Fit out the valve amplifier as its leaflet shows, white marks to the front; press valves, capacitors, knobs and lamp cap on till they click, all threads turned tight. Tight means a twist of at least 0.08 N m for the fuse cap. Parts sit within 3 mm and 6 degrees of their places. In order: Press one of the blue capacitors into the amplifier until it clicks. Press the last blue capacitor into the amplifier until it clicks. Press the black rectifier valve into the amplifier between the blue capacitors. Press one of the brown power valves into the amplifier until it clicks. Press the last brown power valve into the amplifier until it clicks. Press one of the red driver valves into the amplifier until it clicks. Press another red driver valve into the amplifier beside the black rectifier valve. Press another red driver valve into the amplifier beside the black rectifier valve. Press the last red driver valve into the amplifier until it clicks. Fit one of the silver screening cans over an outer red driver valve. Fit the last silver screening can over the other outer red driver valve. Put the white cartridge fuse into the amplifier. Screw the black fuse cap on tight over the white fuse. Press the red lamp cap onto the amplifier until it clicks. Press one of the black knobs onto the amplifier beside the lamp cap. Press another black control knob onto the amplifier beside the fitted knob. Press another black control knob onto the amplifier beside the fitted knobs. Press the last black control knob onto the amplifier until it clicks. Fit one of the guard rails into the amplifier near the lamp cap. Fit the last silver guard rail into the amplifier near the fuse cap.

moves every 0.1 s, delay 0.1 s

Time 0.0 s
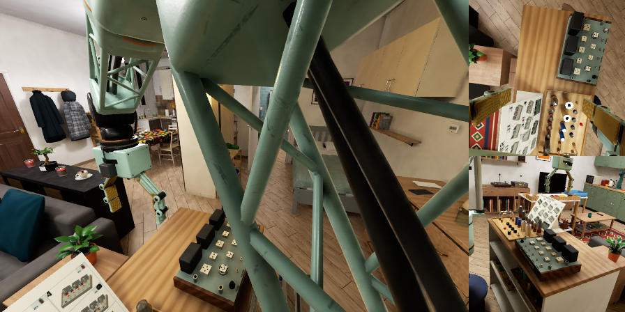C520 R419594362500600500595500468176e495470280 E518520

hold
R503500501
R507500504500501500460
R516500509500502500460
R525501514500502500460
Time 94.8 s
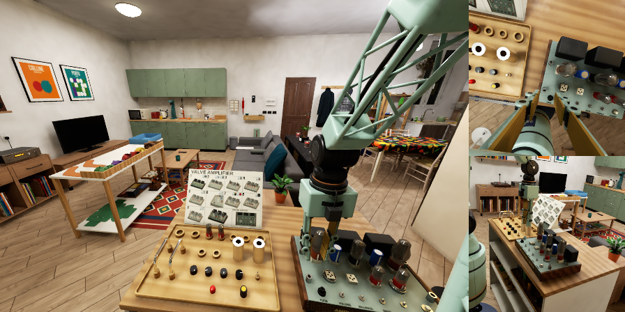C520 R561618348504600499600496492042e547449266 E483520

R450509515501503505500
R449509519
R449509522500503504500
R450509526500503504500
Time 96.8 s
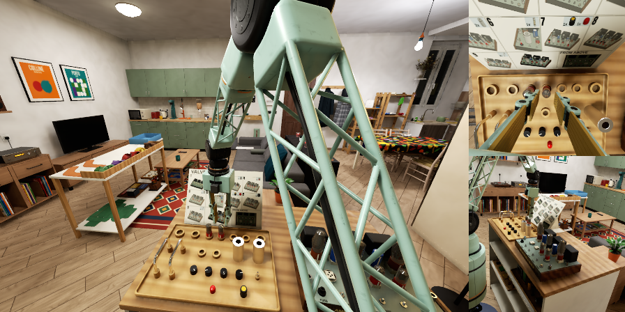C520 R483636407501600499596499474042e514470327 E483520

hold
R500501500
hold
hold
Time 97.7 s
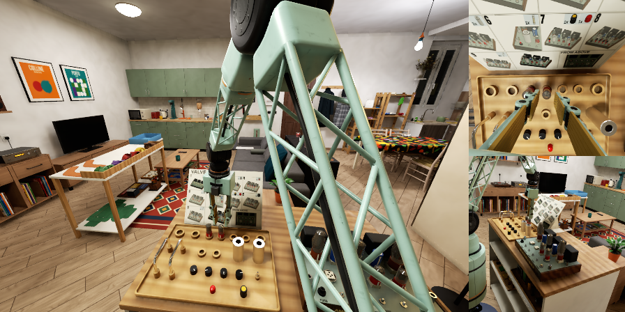C520 R483639407500600500596500474042e514471329 E483520

R500522500
R500517501
R500511500
R500505500
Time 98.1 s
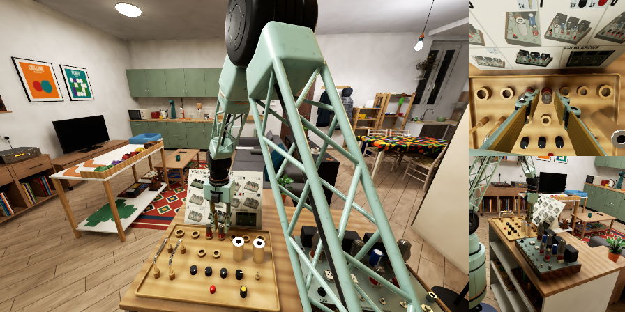C520 R483648407500600500596500474042e512475335 E483520

hold
R500500500
R500499499500500500460
R500500500
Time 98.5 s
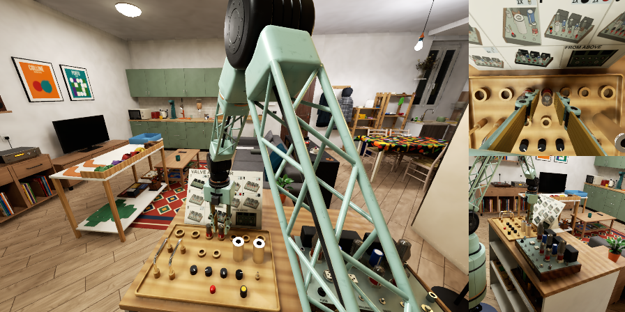C520 R483649407500600500596500474042e512475335 E483520

hold
hold
hold
hold
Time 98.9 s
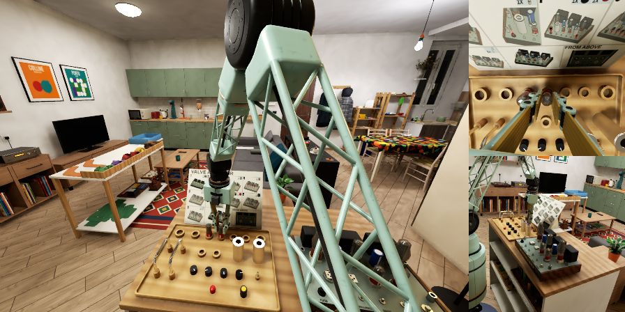C520 R483649407500600500596500474026e512475335 E483520

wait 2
R500495500
R500488500
R501477499
R502468498
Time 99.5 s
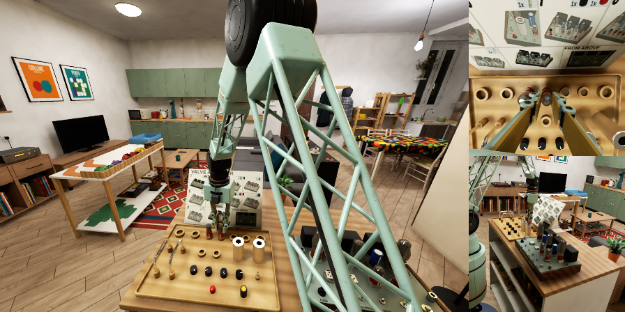C520 R483647407500600500596500474025e512474333 E483520

R506459494
R512455490
R522459481
R531467473499499500500
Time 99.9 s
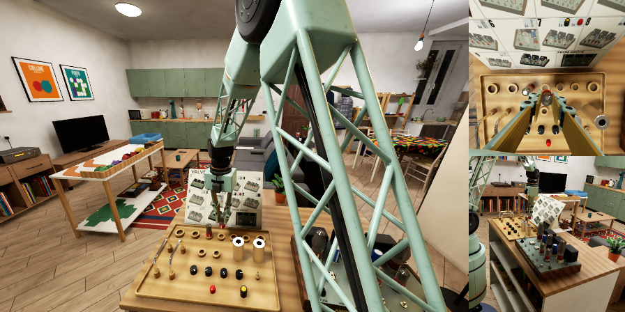C520 R487628403499600501596501474025e520464317 E483520

R537479468
R541489465498498499500
R543496465
R544498466498499498500
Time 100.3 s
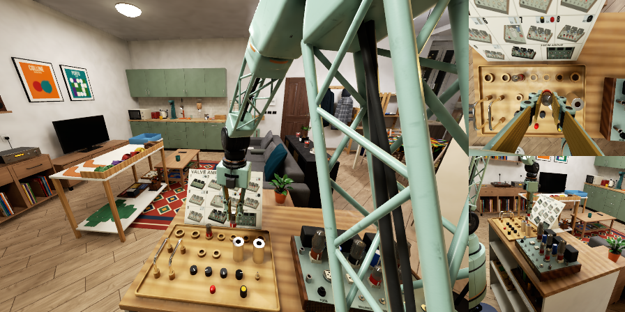C520 R503620389498600502597502476025e530457301 E483520

R545499467
R546499467498499498500
R547499469
R548499471499499497500
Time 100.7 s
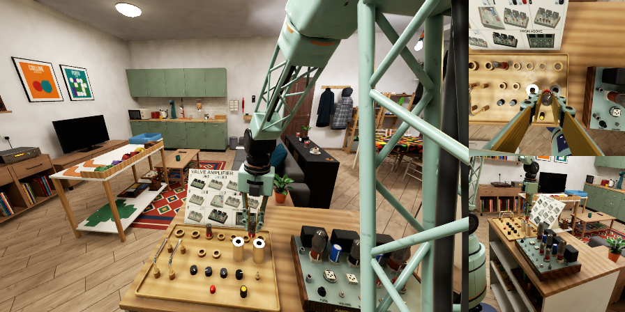C520 R519619377497600501597503477025e537454292 E483520

R549499472498498497500
R550499473
R552499477499499497500
R552499478
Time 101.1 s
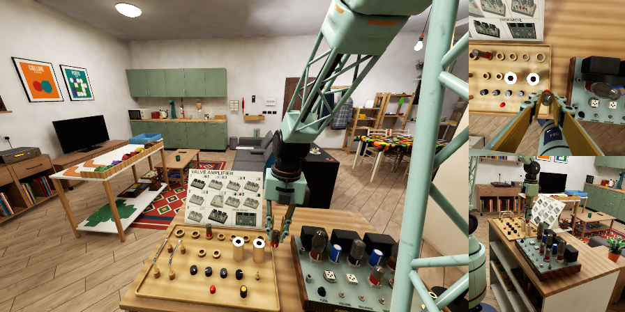C520 R542619364497600501598503479025e545451278 E483520

R553499480499499496500
R553499482498499496500
R553499484498499496500
R552499484498499496500
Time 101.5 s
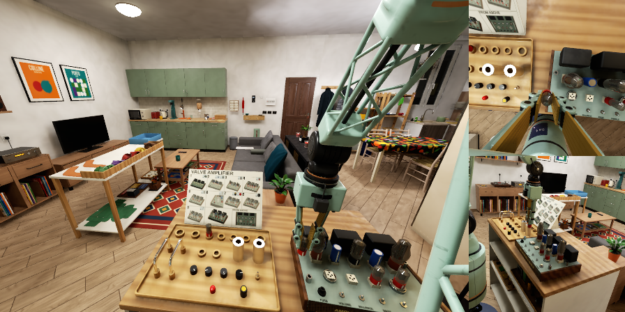C520 R561618357496600502598504480025e548450273 E483520

R552500486
R552500487498499496500
R551506488498499496500
R549514489499499496500
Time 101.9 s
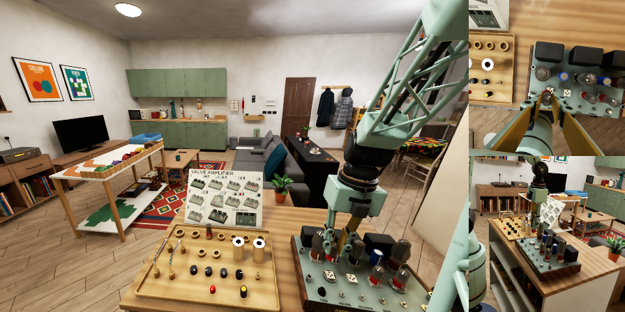C520 R583618350496600501598504482025e553450272 E483520

R538524493499499496500
R523529495
R510526498
R503517499
